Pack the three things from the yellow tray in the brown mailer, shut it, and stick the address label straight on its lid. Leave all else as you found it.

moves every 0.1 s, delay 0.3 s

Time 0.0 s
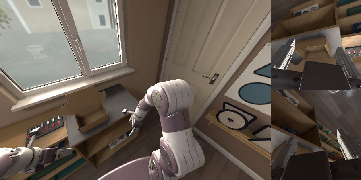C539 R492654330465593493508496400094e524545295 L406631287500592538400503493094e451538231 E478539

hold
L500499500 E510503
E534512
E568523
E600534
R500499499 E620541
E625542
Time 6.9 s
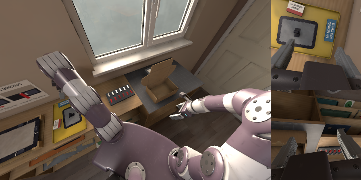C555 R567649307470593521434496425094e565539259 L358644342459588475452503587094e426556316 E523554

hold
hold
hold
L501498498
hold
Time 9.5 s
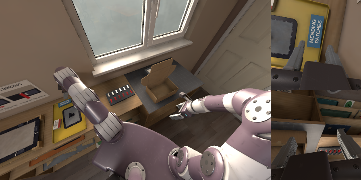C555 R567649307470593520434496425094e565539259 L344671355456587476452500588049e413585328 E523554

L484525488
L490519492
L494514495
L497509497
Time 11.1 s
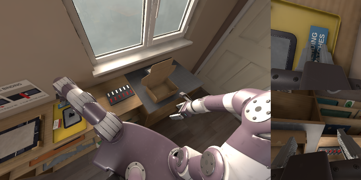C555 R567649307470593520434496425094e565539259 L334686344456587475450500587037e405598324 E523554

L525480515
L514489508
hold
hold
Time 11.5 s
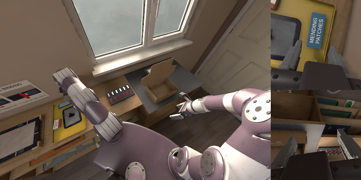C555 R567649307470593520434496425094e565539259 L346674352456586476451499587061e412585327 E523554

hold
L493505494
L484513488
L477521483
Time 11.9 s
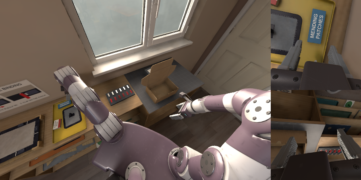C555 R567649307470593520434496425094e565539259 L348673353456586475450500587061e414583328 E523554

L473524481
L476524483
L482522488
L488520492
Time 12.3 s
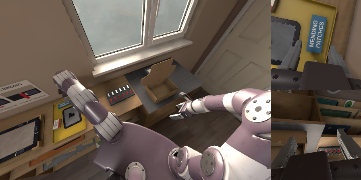C555 R567649307470593520434496425094e565539259 L341680348457587475450500587061e410588327 E523554

L492517494
L496509496
L499502498
hold
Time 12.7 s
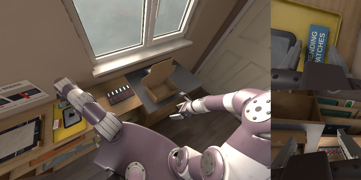C555 R567649307470593520434496425094e565539259 L333690344457587475450500587061e405599324 E523554

L501499500500500500497
hold
hold
L500498499500500500497
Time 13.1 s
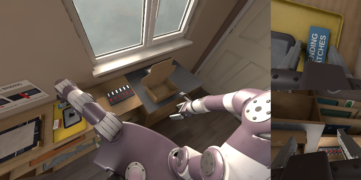C555 R567649307470593520434496425094e565539259 L333691343456586475450500587061e404602324 E523554

L501498499
L501498499500500500497
hold
L501499499500500500497
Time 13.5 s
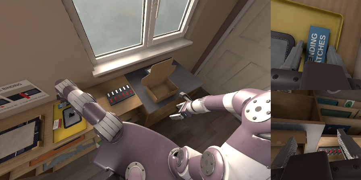C555 R567649307470593520434496425094e565539259 L332691343457587475450500587055e404602324 E523554

hold
L500499499501500500497
hold
L501499500500500500497
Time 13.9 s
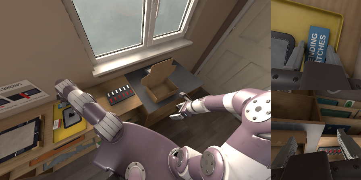C555 R567649307470593520434496425094e565539259 L333691343457587475450501587049e404602324 E523554

L501499500
L501499499500500500497
hold
hold
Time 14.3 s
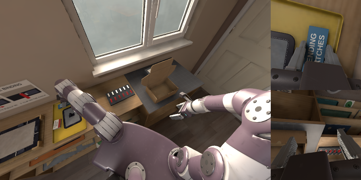C555 R567649307470593520434496425094e565539259 L333691343457587475450500587044e404602324 E523554

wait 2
R512501496500497496500 L502484500500499501500
R524503492500494491500 L505469500499498502500
R534505490501492487500 L516460501498499503500
R539505488501490485500 L529461502498502503500
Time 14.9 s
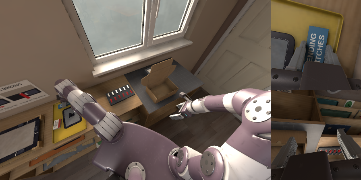C555 R568649307471593520435496424094e565539259 L333691343457587475450500587043e404602324 E523554

R538504489500490485500 L542470502499508503500
R535502490500491485500 L551482502499514502500
R532501491500491486500 L555489501499517501500
R530500492500491487500 L556491501499518500500
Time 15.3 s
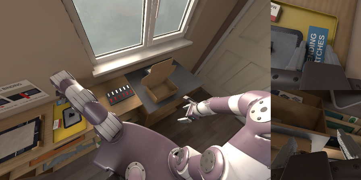C555 R582651303486597518446508416094e566539258 L341676344452584475452499588043e409587324 E523554

R531499492500491487500 L556491501500518500500
R532497492501490487500 L557491501500518500500
R531496493501491488500 L557491501500518500500
R529496495501492488500 L557492501500518500500e533481491
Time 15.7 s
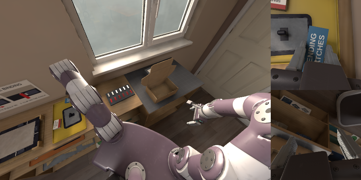C555 R594651299502598517460517410094e567539257 L364671345445583487475499597043e423569323 E523554

R531493499503494487500 L557492501499518500500e532481491
R533491502505496486500 L557492502499519500500
R532489504507498487500 L556492502500519500500
R530487505508500488500 L557492502500519500500
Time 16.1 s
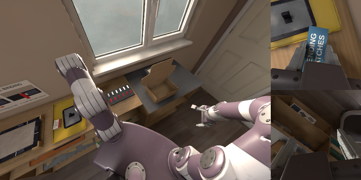C555 R607650297517597520475524406094e568539256 L387667346443582502502499600043e437560319 E523554

R530486505509501488500 L556493502500519500500
R530485505509501487500 L553494502500519500500
R529483504508500487500 L551495502499519500500e524492487
R528481502508501487500 L549496502499520500500e521491489
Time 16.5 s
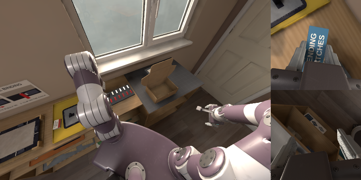C555 R618646299531591528482535408094e569538254 L408664347444581516526499597043e452553313 E523554

R527480501508501487500 L547497502500520499500
R525480500507500487500 L545497502500520499500
R524480498505499487500 L544498502499520499500
R523482496503497487500 L543498503499520499500
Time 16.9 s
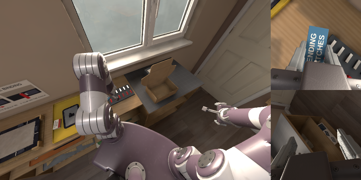C555 R631638301549577540490550414094e569539252 L433661348451581532555501584043e463550307 E523554

R517487495500495489500 L541499502499520499500
R511492493496493491500 L540499502499520499500e511499493
R507495491494491492500e502499499 L540500502500520499500e511497498
R506496490492489492500e503499497 L539500501500520499500e510498497
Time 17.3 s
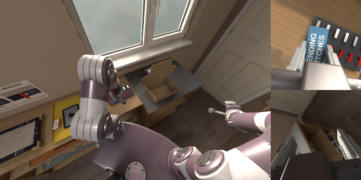C555 R641630300561565546503556417094e569539250 L451660349462581544576501565043e469548301 E523554

R505497490492490492500e502499496 L539500501499520499500
R505497491493491493500 L539499501499520499500
R504498490493491494500 L539500501499520499500
R503499489492490493500 L540500501499520499500
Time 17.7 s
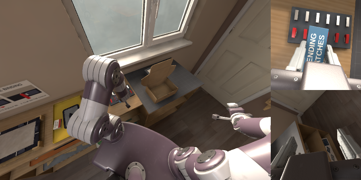C555 R644629297562562548519548414094e570539249 L465661350474582552590501544043e474548299 E523554

R502499489492490493500 L540499500500520499500
R501499490493490494500 L540499500500520499500
R500499490493490495500 L540499501499520500500
R500500489492490494500 L540500501499520500500e507502501
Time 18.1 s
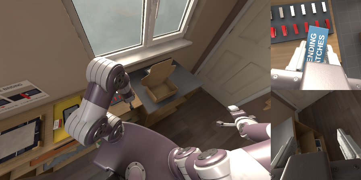C555 R646629293561561551538534414094e571539247 L484661350492582556599501513043e477549297 E523554

R499501488492490494500 L541500502499521499500e506503501
R499501488492490495500 L542499503499520499500e506504502
R498501489492490495500 L542499505499520499500e507505503
R497502489492490495500 L544499507499520499500e508508505
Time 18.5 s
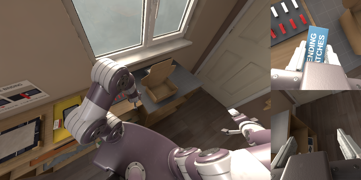C555 R646629288558562553553520418094e571538245 L501661350508583556599502484043e480549296 E523554

R496503487492490495500 L546499510499520500500
R496503486491489496500 L549499514499520500500
R495504487491489496500 L550500519499519500500e512517513
R495504487492490497500e502498496 L549499522499518500500e515519515
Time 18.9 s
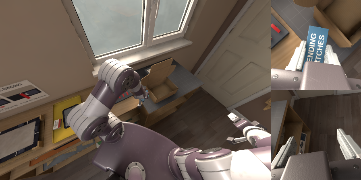C555 R645629283554564554566506426094e572538244 L519661353523584550590501457043e484551298 E523554

R493505485491489497500 L543498521499515500500e515515517
R491505482490487496500e503497498 L533498517499511500500e515509516
R491506483491488497500 L519499509
R492504486493491498500 L506498503501502499500
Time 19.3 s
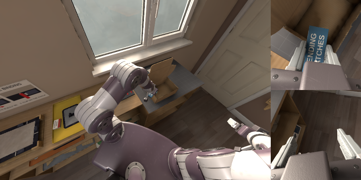C555 R643631277549568554578494437094e571537242 L539661361534585541576501435043e490557304 E523554

R495502492496495499500
R497500497 L499498500
hold
hold
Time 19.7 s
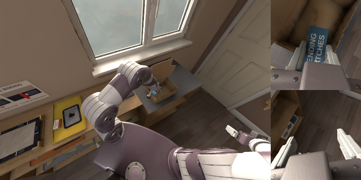C555 R640634271543573553586484452094e572537240 L546662364536585538571501430043e495560308 E523554

hold
hold
R499498499
R498498499 L498499500
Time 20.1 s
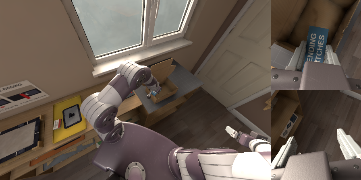C555 R640634271543573553586484452094e572537240 L546662364537585538571501430043e494560308 E523554

hold
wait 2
L511500506499504500500
L525500514499508501500
L536500520499512501500
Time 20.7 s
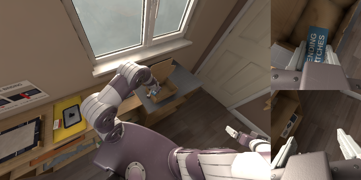C555 R639634271543573553586484452094e572537240 L546662364537585538571501430043e494560308 E523554

L543500523499514501500
L546500525499514500500
L543503525499513500500
L531510524500510500500
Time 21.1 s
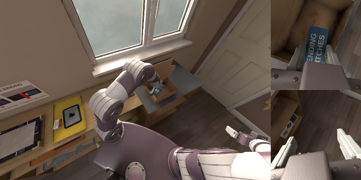C555 R639634271543573553586484452094e572537240 L555662369539586533563501423043e500562315 E523554

L519518521
L510527517501502499500
L504536513
L501543507
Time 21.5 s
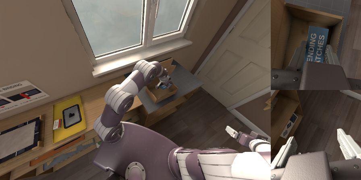C555 R639634271543573553586484452094e572537239 L571664379543587524550500413043e510573325 E523554

L500545502
L499537500
L498525499500500499516
L498512499e499514500
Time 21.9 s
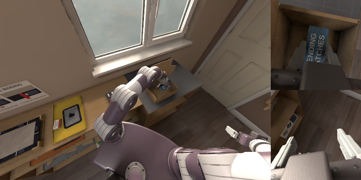C555 R639634271543573553586484452094e572537239 L575680385544587523547500412043e513587330 E523554

L499503500e499507498
hold
hold
hold
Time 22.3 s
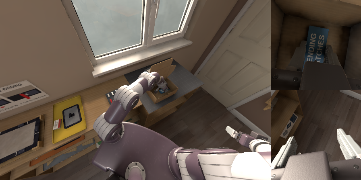C555 R639634271543573553586484452094e571537239 L575692385544587523547499412043e514597332 E523554

hold
hold
L499484499
L499468499
L499454499
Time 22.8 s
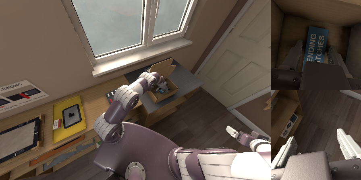C555 R639633271543573553586484452094e571536239 L575691386544587523547500412059e514597332 E523554

L497448498500499500503
L487449492500496501500
L475457484500493501507
L462473476499489500500
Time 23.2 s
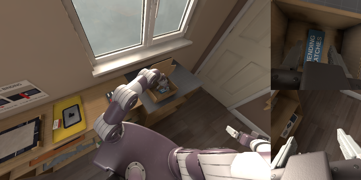C555 R639633271543573553586484452094e571536239 L575683385544587523547500412059e513588330 E523554

L454488472499485500506
L451496470499484501500
L450499469499484501506
L448499468499484501500
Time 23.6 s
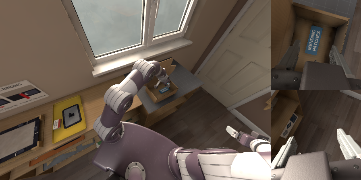C555 R639633271543573553586484452094e571536239 L566663380542586528556500417068e506568323 E523554

L447499468499484501504
L447500469499483501500
L447501472499481501503e480485478
Re501498500 L448501475499480501500
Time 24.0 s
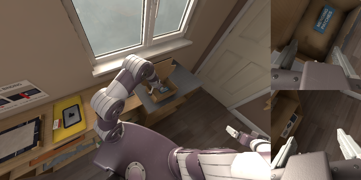C555 R639633271543573553586484452094e571536239 L546661367534587536574499432080e497557313 E523554

L449501477499480501500
L452500480499480501500
L454501482499480501503
L455501484499480501500
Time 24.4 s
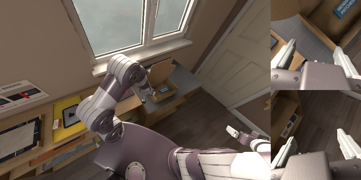C555 R639633271543573553586484452094e572536240 L525661355523587543589499454087e488551303 E523554

L457501486499480501500
L458500488499480501500
L459500489499480501500
L460501490499480500500
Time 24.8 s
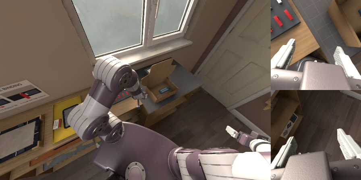C555 R639633271543573553586484452094e572536240 L506661348510587547598499481090e482548296 E523554

L461501490500480500500
L461501490499479501500
L462500490499479501500e495497502
L462500491499480501500e494497502
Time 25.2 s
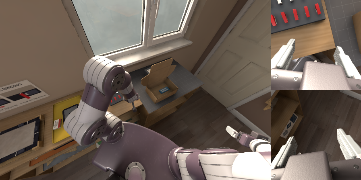C555 R639633271543573553586484452094e572536240 L489661343497588547600499509090e477546293 E523554

L462500490499480500500e493497501
L461501489500480500500e492498501
L460501489500480501500
L459501489499480501500
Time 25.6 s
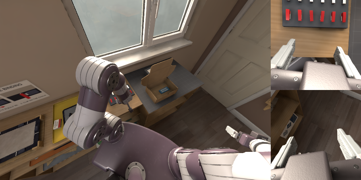C555 R639634271543573553586484452094e572536240 L473661339483588543593499538090e473545292 E523554

L458501489499480500500
L456502488500480500500
L454502487500479501500
L452502486499479501500
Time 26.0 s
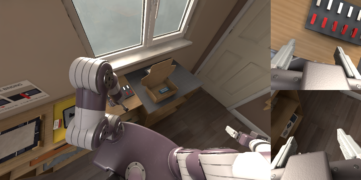C555 R640634271543573553586484452094e573537240 L457662335472589536578499562090e469545292 E523554

L450503485499480500500
L447505485499480500500
L445506484499480501500
L444506483500481501500
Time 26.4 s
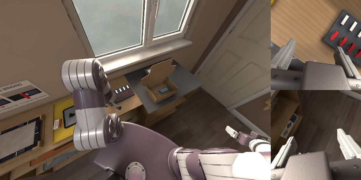C555 R640634271543573553586484452094e573537240 L438663330463589526557499582090e463546293 E523554

Re499500500 L444506483500482500500e469508509
R500499500 L444506483500482500500e465507510
Re499500500 L444507484499483500500e462509510
Re498500500 L444507484499483501500e460509509
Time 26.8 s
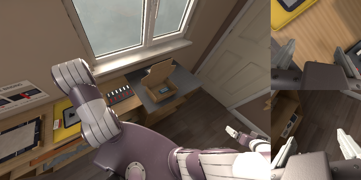C555 R640634271543573553586484452094e573537240 L416665323458590515532499595090e454549295 E523554

L444507484500482501500
L444506483500482500500
L445506483499483500500
L445507484499483500500
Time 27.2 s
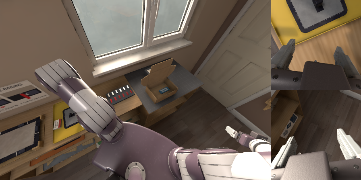C555 R640634271543573553586484452094e572537240 L395668317458590505510499599090e438552299 E523554

L447506485500483500500
L455505487500486500500
L466503490500489501500
L481501494
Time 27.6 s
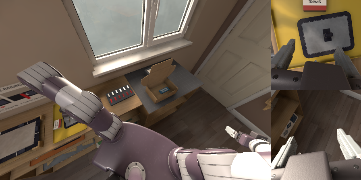C555 R640634271543573553586484452094e573537240 L369672310459591492482500598090e420557301 E523554

L493499498500498501500
hold
hold
hold
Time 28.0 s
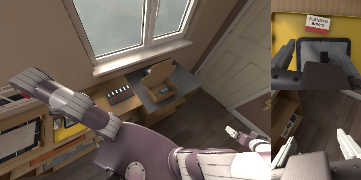C555 R640634271543573553586484452094e573537240 L355674305461591486466500594090e411562300 E523554

hold
hold
L501499501
hold
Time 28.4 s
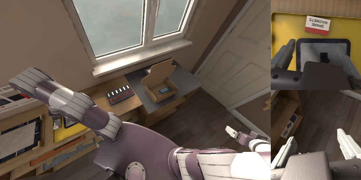C555 R640634271543573553586484452094e573537240 L354674305460591486466500594090e410562300 E523554

L501499500
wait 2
L493506497499500502500
L484514494499499504500
L477522491498499505500
L474525490498499505500
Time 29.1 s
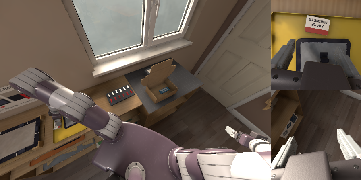C555 R640634271543573553586484452094e573537240 L354674306460591486466500594090e410562301 E523554

L477525491499499504500
L483522494499499503500
L488519495
L491516496
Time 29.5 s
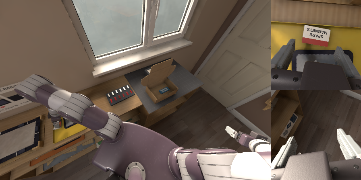C555 R640634271543573553586484452094e573537240 L347681303456588483465500594090e404572300 E523554

L495509498
hold
hold
L501499500500500500497
